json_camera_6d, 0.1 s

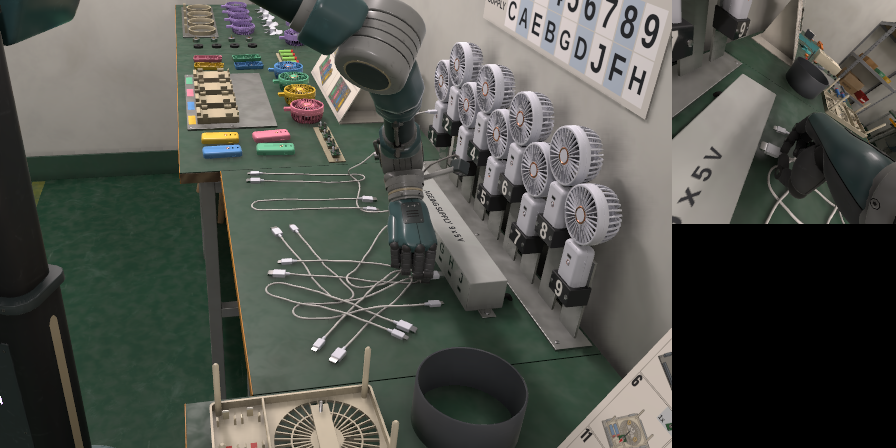R 144 96 1146, 3 91 41, 10 40 -91, 0, tips 17 38 106, 19 52 109, 6 43 70, -10 41 62, -21 39 56. Base. Camera 1470, 4 -86 -51
{"arm": {"position": [0.144, 0.096, 1.146], "rotation": [0.994, -0.071, 0.082, 0.104, 0.401, -0.910], "gripper": 0.000, "thumb": [0.017, 0.038, 0.106], "index": [0.019, 0.052, 0.109], "middle": [0.006, 0.043, 0.070], "ring": [-0.010, 0.041, 0.062], "little": [-0.021, 0.039, 0.056]}, "base": [0.000, 0.000, 0.000]}

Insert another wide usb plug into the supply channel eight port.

{"arm": {"position": [0.144, 0.099, 1.145], "rotation": [0.994, -0.077, 0.078, 0.103, 0.401, -0.910], "gripper": 0.000, "thumb": [0.018, 0.043, 0.104], "index": [0.020, 0.046, 0.105], "middle": [0.006, 0.043, 0.071], "ring": [-0.010, 0.041, 0.062], "little": [-0.021, 0.039, 0.056]}, "base": [0.000, 0.000, -0.001]}
